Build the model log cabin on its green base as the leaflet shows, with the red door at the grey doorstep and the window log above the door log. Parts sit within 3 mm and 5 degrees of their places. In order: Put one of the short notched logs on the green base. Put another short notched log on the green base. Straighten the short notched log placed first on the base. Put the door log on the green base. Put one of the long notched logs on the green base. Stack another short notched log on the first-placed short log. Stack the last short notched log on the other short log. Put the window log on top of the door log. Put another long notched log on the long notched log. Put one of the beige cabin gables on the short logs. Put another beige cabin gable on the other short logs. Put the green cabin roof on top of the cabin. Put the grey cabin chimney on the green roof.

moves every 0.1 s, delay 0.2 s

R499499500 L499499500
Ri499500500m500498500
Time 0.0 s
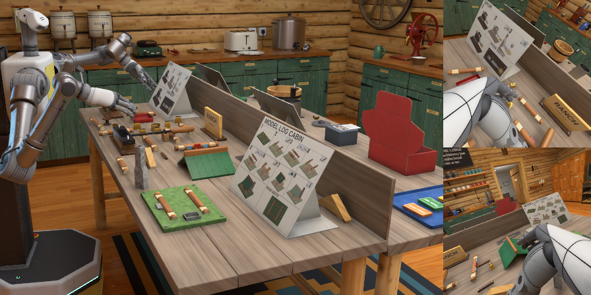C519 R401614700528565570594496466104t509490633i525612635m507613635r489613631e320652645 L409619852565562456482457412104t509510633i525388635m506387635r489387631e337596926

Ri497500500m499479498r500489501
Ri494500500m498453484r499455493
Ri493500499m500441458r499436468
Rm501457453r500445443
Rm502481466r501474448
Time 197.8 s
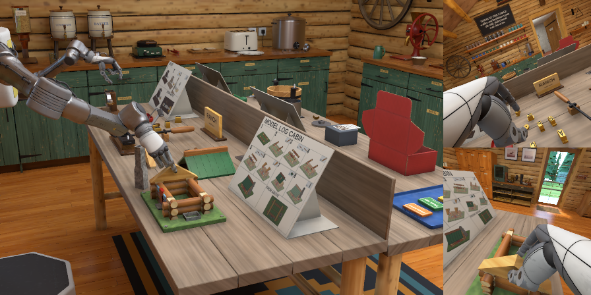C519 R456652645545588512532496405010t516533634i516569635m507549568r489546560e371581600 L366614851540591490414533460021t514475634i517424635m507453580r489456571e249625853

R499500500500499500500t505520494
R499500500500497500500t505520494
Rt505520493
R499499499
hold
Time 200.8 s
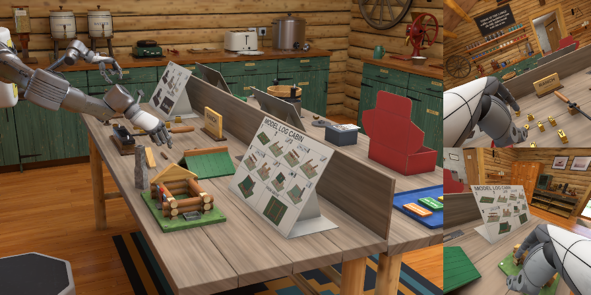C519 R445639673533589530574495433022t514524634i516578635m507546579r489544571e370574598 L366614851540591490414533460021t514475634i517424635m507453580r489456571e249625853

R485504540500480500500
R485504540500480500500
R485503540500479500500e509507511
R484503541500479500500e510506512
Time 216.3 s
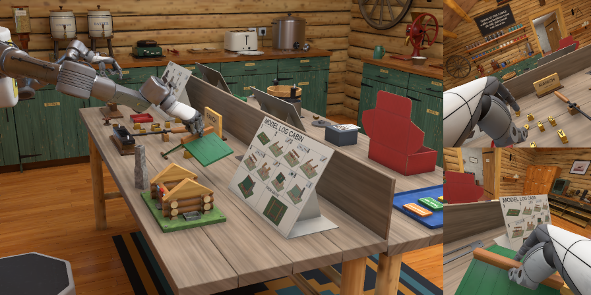C519 R475633684529590532582494444003t516536634i517563636m507548568r489547560e386570616 L366614851540591490414533460021t514475634i517424635m507453580r489456571e249625853

R492482459500480501500t501514495
R492482459500480501500t501515495
R492482458501480500500t501515495
R492481458501480500500t501515495
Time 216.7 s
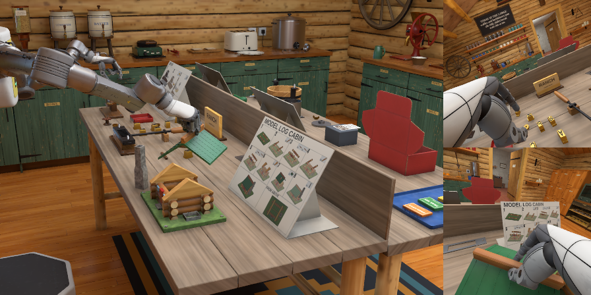C519 R472627668518591539595495468003t516536634i517562636m507548568r489547560e374559601 L366614851540591490414533460021t514475634i517424635m507453580r489456571e249625853

R493481459500480500500t501515495
R494482463500482499500t501515495
R495485467500485499500t501515495
R494488468500485500500t501515495
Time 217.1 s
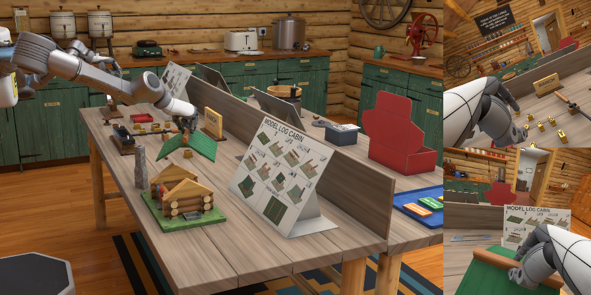C519 R469620651506590542600495496003t516536634i517563636m507548568r489547560e365548594 L366614850540591490414533460021t514475634i517424635m507453580r489456571e249625853

R492491467499483501500t501515496e497504497
R491498467500482501500t501515496
R491514467500482500500t501515495
R493529471500484500500t501515495
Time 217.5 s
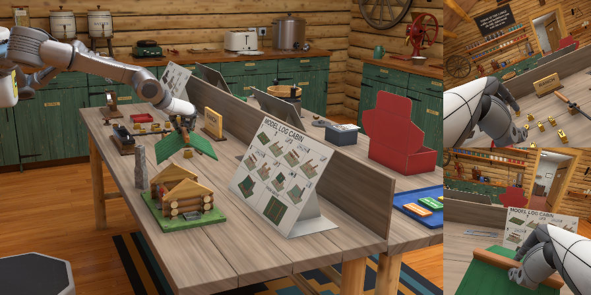C519 R466616637497590543598494518003t516536634i517562636m507548568r489547560e362544593 L366615851540591490414533460021t514475634i517424635m507453580r489456571e249625853

R495541480500489501500t501515495
R497542490500494501500t501515495
R497533497t501515495
R497520499t501515495
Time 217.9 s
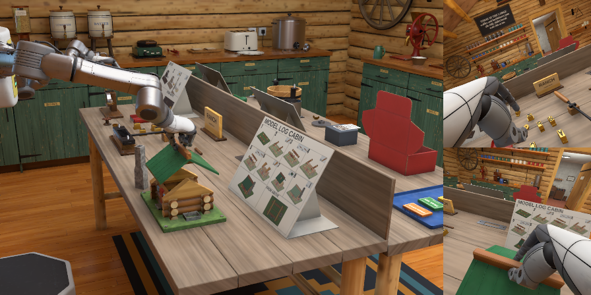C519 R464629627489590542593494536003t516536634i517563636m507548568r489547560e365553593 L366614850540591490414533460021t514475634i517424635m507453580r489456571e249625853

Rt501515495
R498501500t501515495
Rt501515495
Rt501515495
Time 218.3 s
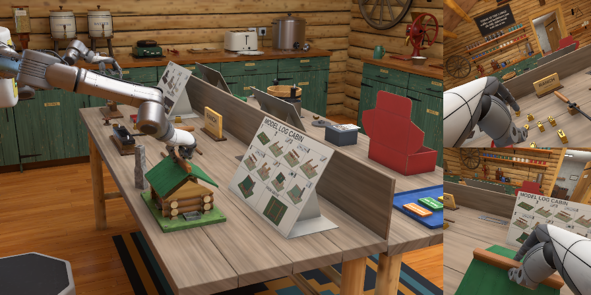C519 R464637627489590542593495537003t516536634i517563636m507548568r489547560e367559594 L366614851540591490414533460021t514475634i517424635m507453580r489456571e249625853

Rt501515495
Rt501515495
R498497501t501515495
R498496502t500515495
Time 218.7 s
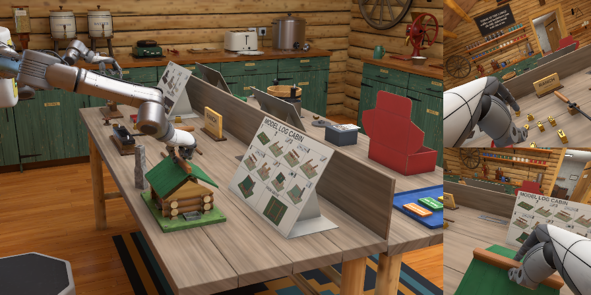C519 R464638626489590542593495537003t516536634i517563636m507548568r489547560e367559595 L366614851540591491414533460021t514475634i517424635m507453580r489456571e249625853

Rt500515495
Rt500515495
Rt500515495
Rt500515495
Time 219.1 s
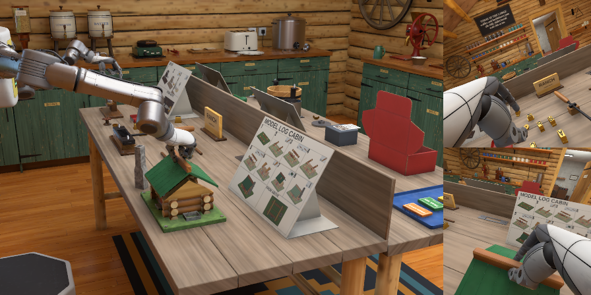C519 R464637627489590542593495537003t516536634i517563636m507548568r489547560e367559594 L366614851540591490414533460021t514475634i517424635m507453580r489456571e249625853

R499499500t500515495
R499501501499500500500t500515495
R499503501t500515495
R498503502499501500500t500515495
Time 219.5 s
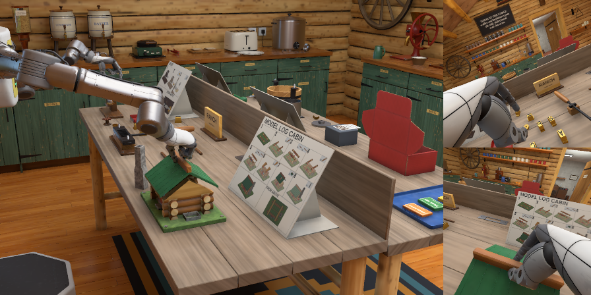C519 R464637627489590542593495537003t516536634i517563636m507548568r489547560e367559595 L366614851540591490414533460021t514475634i517424635m507453580r489456571e249625853

R498503501499501500500t500515495
R498503501t500515495
R499504500t500515495
R499504500t500515495
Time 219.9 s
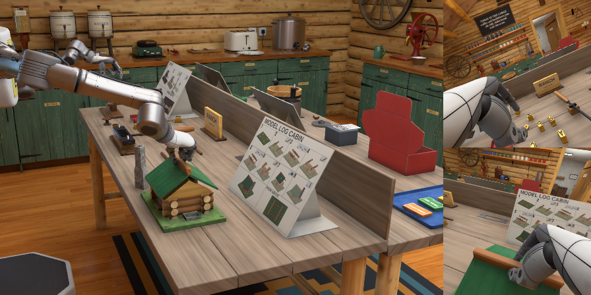C519 R464640627489591540593496536003t516536634i517563636m507548568r489547560e367559595 L366614851540591490414533460021t514475634i517424635m507453580r489456571e249625853

R499503501t500515495
R498503501t500515495
R498503501t500515495
R499502500t500515495
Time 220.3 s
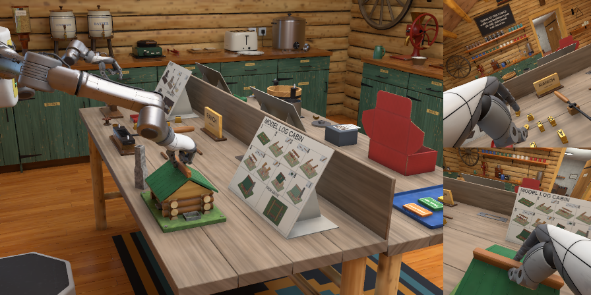C519 R464642627489591540593496536003t516536634i517563636m507548568r489547560e368561595 L366614851540591491414533460021t514475634i517424635m507453580r489456571e249625853

R499501500t500515495
Rt500515495
Rt500515495
Rt500515495
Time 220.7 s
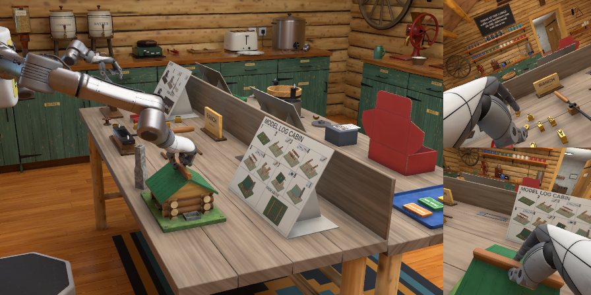C519 R464643627489591540593496536003t516536634i517563636m507548568r489547560e368562595 L366614851540591490414533460021t514475634i517424635m507453580r489456571e249625853

Rt500515495
Rt500515495
Rt500510497i502491497
Rt500502499i500498499
R498497501t500499500i500501500
R498496501
R499494500t500499500
R499488500t500499500i500501500
R499484501t499496500i499503500
R498488501t499494500i499508499m500499504r500498504e497499498
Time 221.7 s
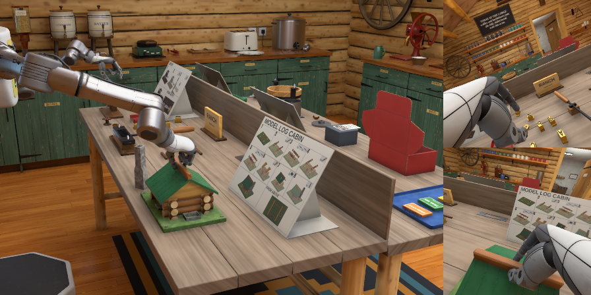C519 R464643627489591540593496536006t516534634i517565636m507548568r489547560e368562595 L366614851540591490414533460021t514475634i517424635m507453580r489456571e249625853

Rt499496500i499506499r500497507e497510496
Rt500499500i500504500m499499508r500497507e495518495 Le503500500
Rm499500507r500499506e494521495 Le502501500
Rm500500505r500500504e494523496
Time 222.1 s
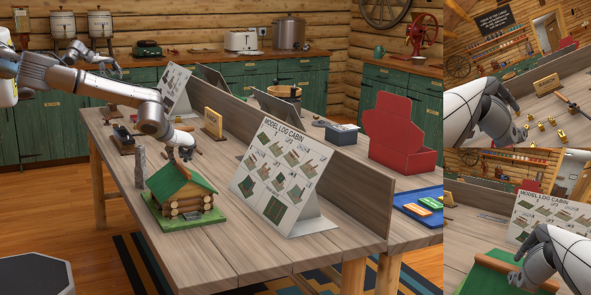C519 R464638627489591540593496536014t515529634i516571635m507547571r489545564e366561594 L366614851540591490414533460021t514475634i517424635m507453580r489456571e249625853

Ri500499500m500501504r500500503e493524496
Re493525497
Rm500500502e495527499
Rm500500502e496530501
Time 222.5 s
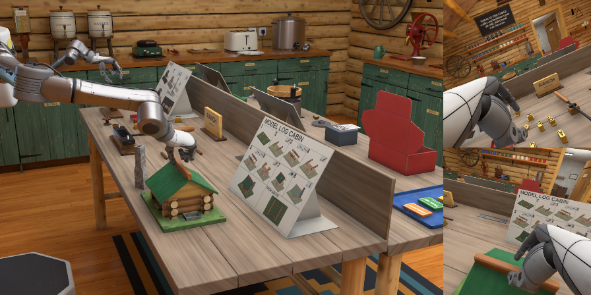C519 R464639627489591540593496536013t515530634i516572636m507547578r489544570e363569591 L366614851540591490414533460021t514475634i517424635m507453580r489456571e249625852

R499499501e496532503
Rt500499500e497534505
R495493504498502498500t500496500i500503500e490525499
R490484508496506496500t499494500i500505500e481503488
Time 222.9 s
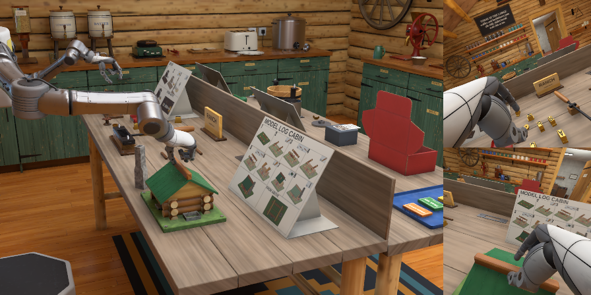C519 R464639627489591540593496536013t515530634i517572636m507547580r489544571e360581591 L366614851540591490414533460021t514475634i517424635m507453580r489456571e249625852

R484481514494510493500e474482479
R479487519492513491500e473474478
R476494525491513491500e476481483
R475497529490513492500
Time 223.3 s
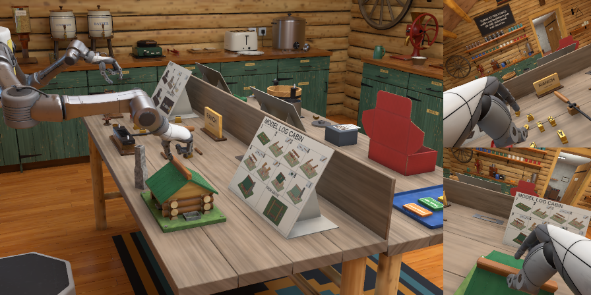C519 R461634629496593536596493529020t514525634i517576636m507547581r489544571e353583586 L366614850540591490414533461021t514475634i517424635m507453580r489456571e249625852

R476498529490513493500
R477498527489514494500
R477497526488515495500
R477496526488515497500
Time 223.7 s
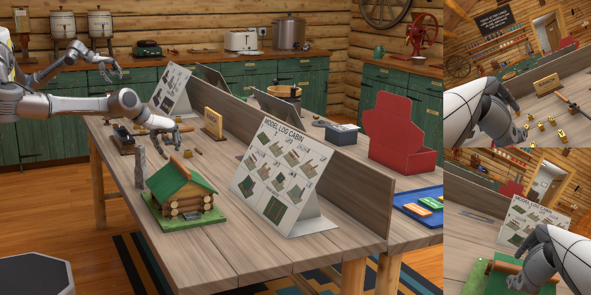C519 R452633639513597521598484512022t514524634i517577636m507547581r489544571e344581581 L366614851540591490414533460021t514475634i517424635m507453580r489456571e249625852

R477497527487515499500
R478497527487514501500
R479497527487514503500
R479497527487515505500e541512532
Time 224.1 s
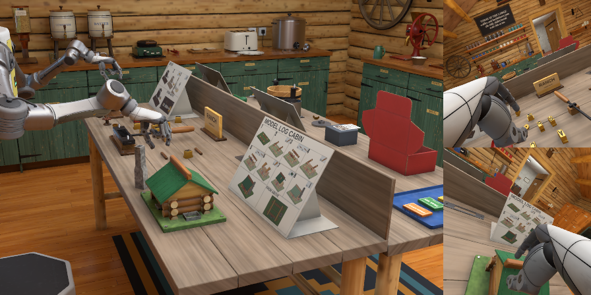C519 R444631649521598501598479494022t514524634i517577636m507547581r489544571e346593585 L366614851540591491414533460021t514475634i517424635m507453580r489456571e250625852

R480497526487515507500e544509536
R480497525488515509500e543511541
R481497525490513510500e543498538
R484498525491511510500e546465529
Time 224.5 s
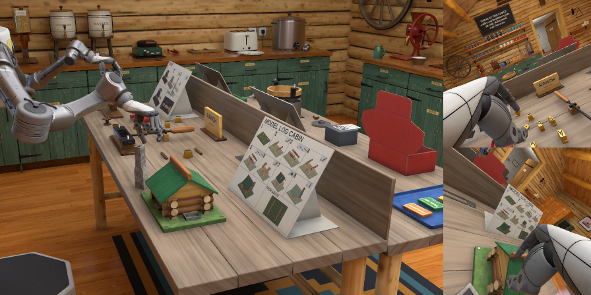C519 R435630659515597481595481477022t514524634i517577636m507547581r489544571e360598597 L366614851540591491414533460021t514475634i517424635m507453580r489456571e250625852

R486497520492510510500e547431523
R486498516492511510500e544421527
R485501513493512511500e536433531
R489506508495509508500e524456526
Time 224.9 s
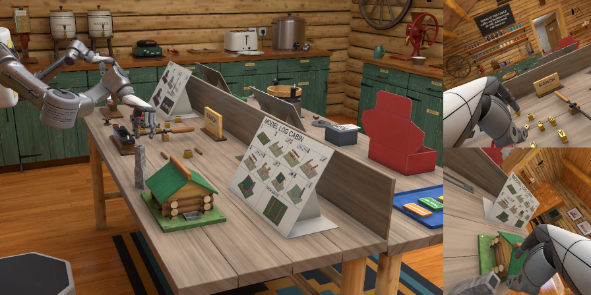C519 R428630668499595468592488463022t514524634i517577636m507547581r489544571e377587609 L366614851540591491414533460021t514475634i517424635m507453580r489456571e249625853

R494511503498505505500e513479517
R498510499e505493507
Re502498503
hold
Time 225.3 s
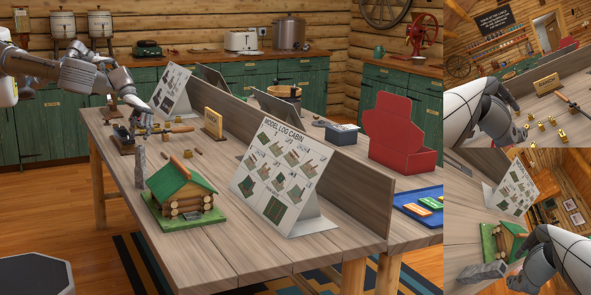C519 R423632672486592463588494453022t514524634i517577636m507547581r489544571e387568618 L366615851540591490414533460021t514475634i517424635m507453580r489456571e249625852

R499499499
hold
hold
R499500499
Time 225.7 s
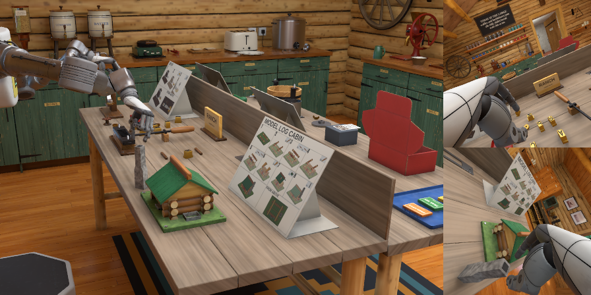C519 R423633672485592463588495453022t514524634i517577636m507547581r489544571e388567618 L366614851540591490414533460021t514475634i517424635m507453580r489456571e249625852

R499500498
hold
hold
hold
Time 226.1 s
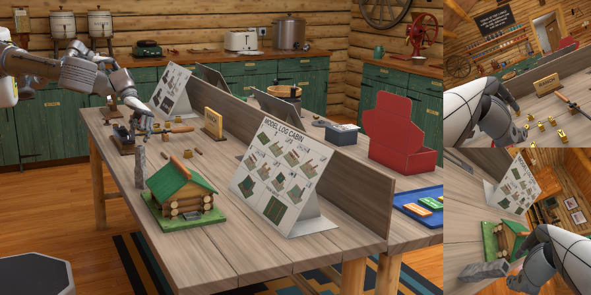C519 R424634672485592463588495453022t514524634i517577636m507547581r489544571e388567618 L366615851540591490414533460021t514475634i517424635m507453580r489456571e249625852

R500505500e502499503
R500511500e503500505
R499517500e504501507
R499520499t500502500i499498500e504501507
R499519499t501506500i500494500e504502507
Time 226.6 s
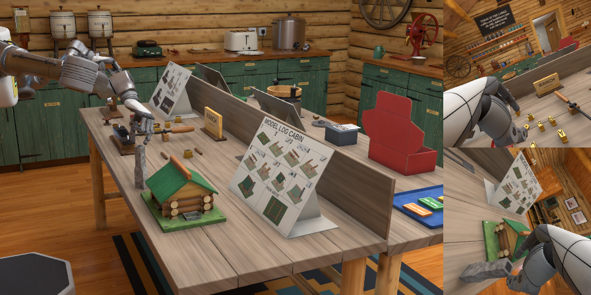C519 R424637672485592463588495453022t514524634i517577636m507547581r489544571e388567619 L366614851540591490414533460021t514475634i517424635m507453580r489456571e249625852

R499514500
R499507500t501505500i500494500
Rt501504500i500494500
Ri500494500
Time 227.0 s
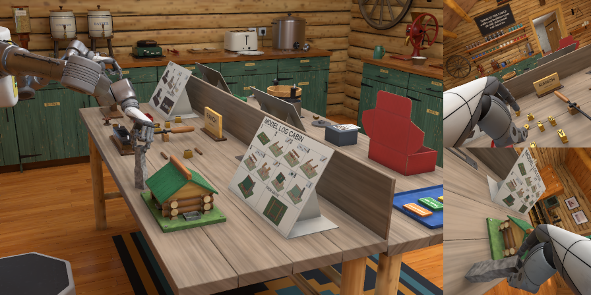C519 R424644672485592463588495453014t515529634i517572636m507547581r489544571e389568621 L366615851540591490414533460021t514475634i517424635m507453580r489456571e249625852

Rt500502499i500495498
Rt501511497i502488496m500500497r500500498
Rt502520494i504481493r500500497
R500498500t502524492i503479492m500500496r500500497
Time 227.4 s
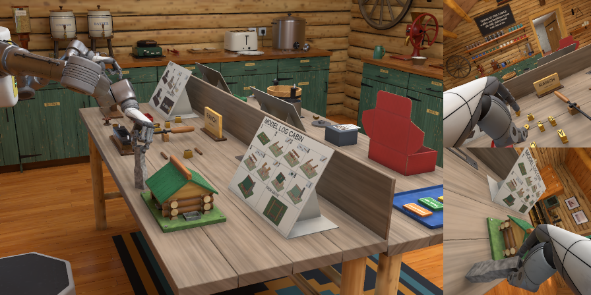C519 R424644672485592463588495453012t515529634i516568636m507547581r489544571e389568621 L366615851540591490414533460021t514475634i517424635m507453580r489456571e249625852

R500492500t502523492i503479492m500500497r500500497
R499483499t502522493i503478492m500500497r500500497e502484502
R500469498t502522493m500500497r500500497e500471499
R501457496500499500500t502522493m500500497r500501497e497467496
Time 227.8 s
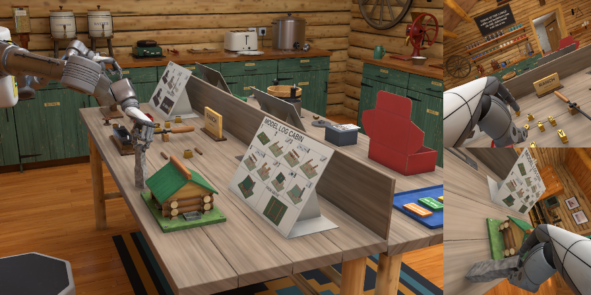C519 R424643672485592463588495453010t515532634i516568635m507548576r489544567e389568621 L366615851540591490414533460021t514475634i517424635m507453580r489456571e249625852

R505450492500497500500t502522493m500500497r500501497
R508447486500495500500t502522493m500500497r500501497
R513451479500493500500t502522493m500500497r500501497
R517455473500491500500t502522493m500500497
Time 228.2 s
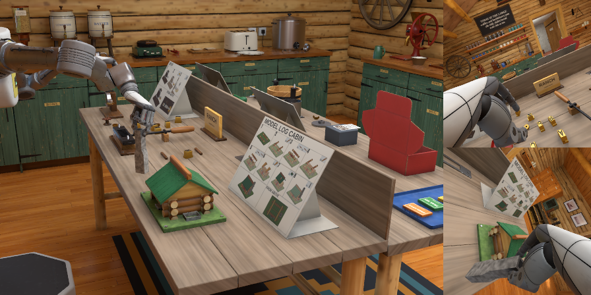C519 R426625669487592463589495455010t515531634i517567635m507548573r489545563e387555618 L366615851540591490414533460021t514475634i517424635m507453580r489456571e249625853

R522461468500489500500t502522493m500500497r500501499
R524466463500488500500t502522493m500501497r500501499
R526471460500487500500t502522493
R527475458500486500500t502522493
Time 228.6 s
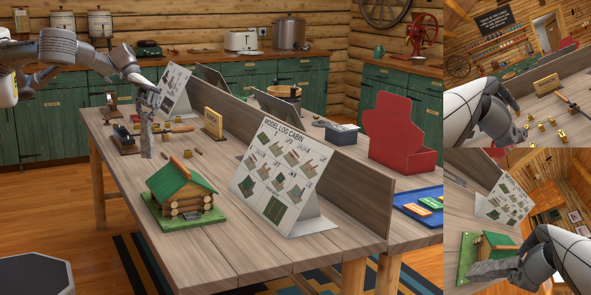C519 R434608658491592461595495468010t515531634i517567635m507548569r489546561e378545607 L366615851540591490414533460021t514475634i517424635m507453580r489456571e249625853

R527478458500485499500t502522493
R528478458500485499500t502522493
R528480457500485499500t502522493
R529482456500485499500t502522493
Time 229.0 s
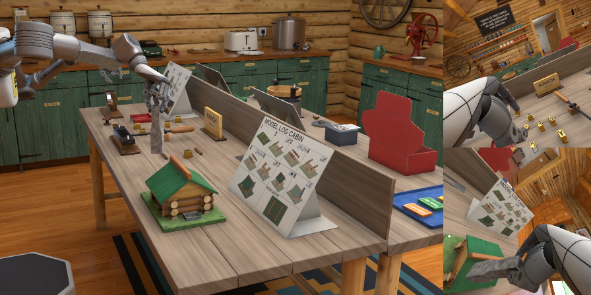C519 R444599643497592460599496484010t515531634i517568635m507549567r489546560e365540597 L366614851540591490414533460021t514475634i517424635m507453580r489456571e249625853

R529486455500485499500t502522493
R529491455500484499500t502522493
R529500455501484499500t502522492
R529509456501485499500t502522492
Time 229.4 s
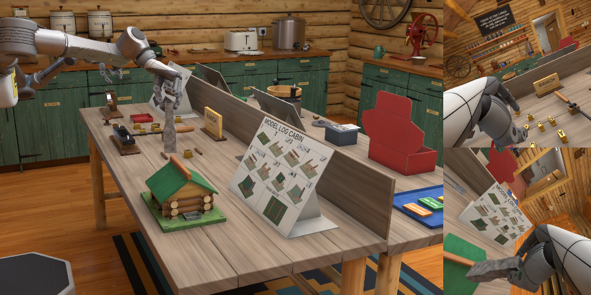C519 R458592623507591460600496508010t515531634i517568635m507549567r489546560e356537591 L366614851540591490414533460021t514475634i517424635m507453580r489456571e249625853

R527520460500486499500t502522493
R523531465500488499500t502522493
R518542473500490499500t502522493e513511505
R513549480500493499500t502522493e514513506
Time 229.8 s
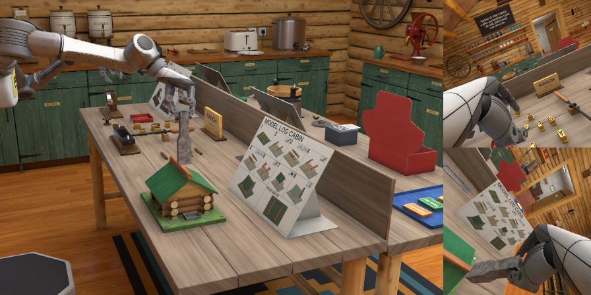C519 R470597606514592462596497529010t515532634i517568635m507549567r489546560e355538590 L366614851540591490414533460021t514475634i517424635m507453580r489456571e249625853

R508552487500495499500t502522493
R503554492t502522493
R500553499500499499500t502522493
R497548504t502522493
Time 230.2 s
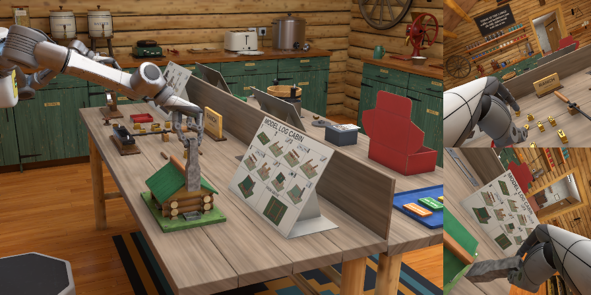C519 R476617598518592464593496538010t515531634i517568635m507549567r489546560e360543592 L366614851540591490414533460021t514475634i517424635m507453580r489456571e249625853

R495534509t502522493
R494519512t502522493
R495507509t502522493
Rt502522493
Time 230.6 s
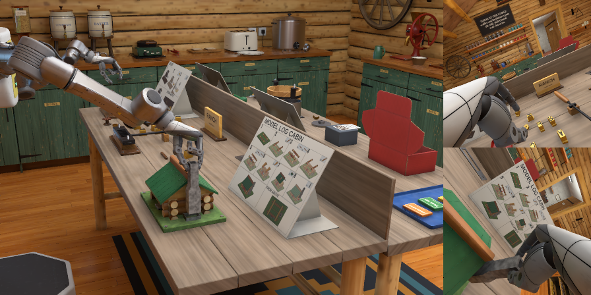C519 R476633599519591464592496538010t515531634i517568635m507549567r489546560e363551593 L366614850540591490414533460021t514475634i517424635m507453580r489456571e249625853

Rt502522493
Rt502522493
Rt502522493
Rt502522493
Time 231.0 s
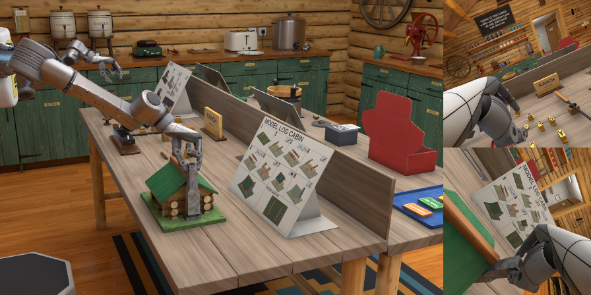C519 R475635601519591464592496538010t515531634i517568635m507549567r489546560e363553592 L366614851540591490414533460021t514475634i517424635m507453580r489456571e249625853

R498497502t502522493
Rt502522493
Rt502522493
R498498501t502522493
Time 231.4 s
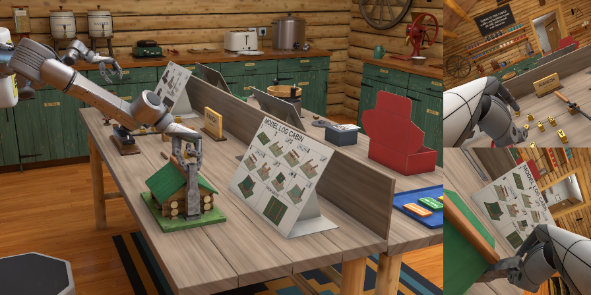C519 R475635601519591464592496538010t515531634i517568635m507549567r489546560e363553592 L366614851540591490414533460021t514475634i517424635m507453580r489456571e249625853

Rt502522493
Rt502522493
R498499502t502522493
R497499503t502522493
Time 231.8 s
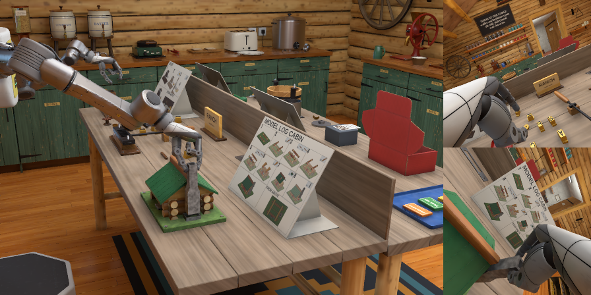C519 R475635601519591464592496538010t515531634i517568635m507549567r489546560e363553592 L366614851540591490414533460021t514475634i517424635m507453580r489456571e249625853

R496500504t502522493
R496501503t502522493
R497503502t502522493
R498504501t502522493
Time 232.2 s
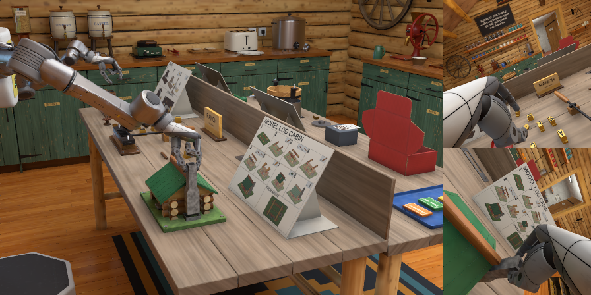C519 R474635602519591464592496538010t515531634i517568635m507549567r489546560e363553592 L366614851540591490414533460021t514475634i517424635m507453580r489456571e249625853

R498504501t502522493
R499503501t502522493
R499503501t502522493
R498504500t502522493
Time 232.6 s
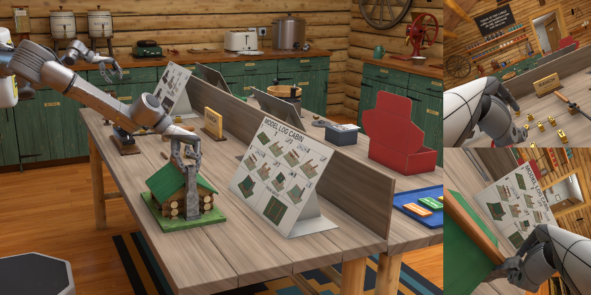C519 R474638603519591464592496538010t515531634i517568635m507549567r489546560e363554592 L366614851540591490414533460021t514475634i517424635m507453580r489456571e249625853

R498504500t502522493
R498504500t502522493
R499502501t502522493
Rt502522493
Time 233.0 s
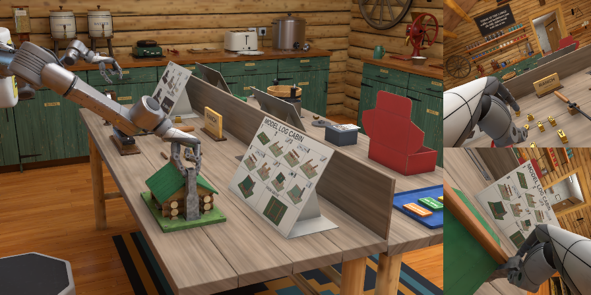C519 R474640602519591464592496538010t515531634i517568635m507549567r489546560e364555592 L366614851540591490414533460021t514475634i517424635m507453580r489456571e249625853

Rt502522493i504479492
Rt502522493
Rt501522493
Rt501512497i501489497
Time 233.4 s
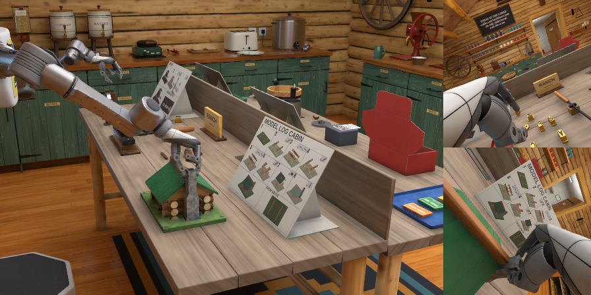C519 R474640603519591464592496538010t515531634i517568635m507549567r489546560e364556592 L366614851540591490414533460021t514475634i517424635m507453580r489456571e249625853

Rt500499500i499500500
R498498500i499501500
R498497500
R499493500t500500499i500501500
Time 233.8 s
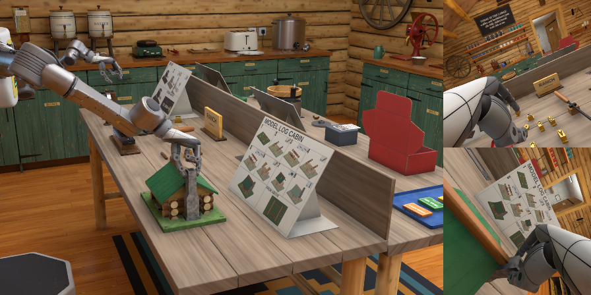C519 R474640603519591464592496538012t515530634i517569636m507549567r489546560e364556592 L366614851540591490414533460021t514475634i517424635m507453580r489456571e250625853

R499488500t500499500
R497479501t499497500i500503500
R495470502t499493500i500507499m500499504r500499504
R488463504t499491500i500510500m500499506r500499506
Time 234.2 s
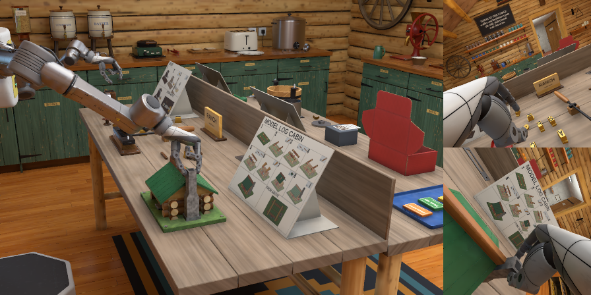C519 R474637602519591464592496538015t515529634i517570636m507549567r489546560e364554592 L366614851540591491414533460021t514475634i517424635m507453580r489456571e250625853

R476462508t498490500i499512500m500499506r500499506
R468466510t498489500i499512500m499500507r500499506
R466471510t499493500m499500506r500499505
R472478509m500500506r500499504
